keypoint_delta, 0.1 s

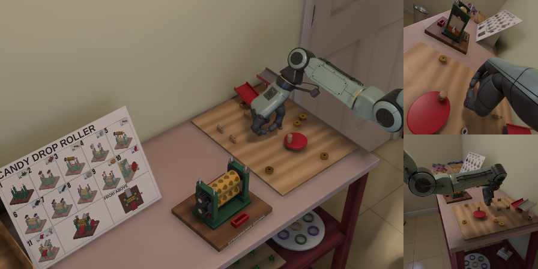R 209 1305 1512, 0 100 0, -89 0 -46, 2, tips 22 40 128, 24 69 130, 8 53 77, -13 50 69. Base. Camera 1358, 0 66 75, 100 0 0

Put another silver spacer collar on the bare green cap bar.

R475478462496499498504499502t501511496i502489494m500500499r500502499 B500500500
